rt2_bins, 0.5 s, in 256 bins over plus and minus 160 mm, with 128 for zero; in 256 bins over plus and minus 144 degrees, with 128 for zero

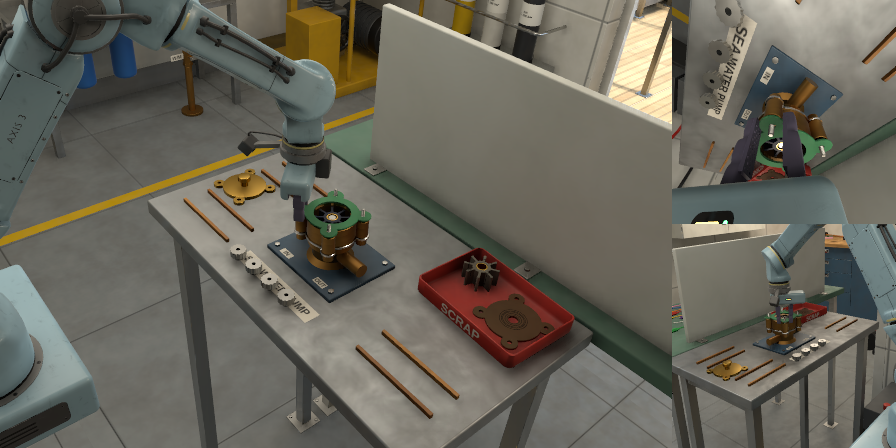R 556 -114 100, 0 0 -100, 71 70 0, 26. Base. Camera 31 -811 717, 52 61 -60, 78 -63 4

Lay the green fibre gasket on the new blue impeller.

0 128 128 124 128 128 128 179 128 128 128
